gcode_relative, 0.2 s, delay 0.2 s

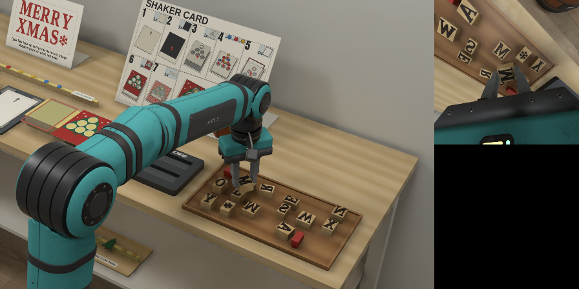R 716 35 884, 3 -3 -100, -83 55 -4, 33. Camera -375 -634 1923, 66 46 -59, 59 -81 4

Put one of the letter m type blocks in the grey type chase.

G91 G1 X5.5 Y53.9 Z-6.5 A0.2 B-0.7 C10.9 S24.0
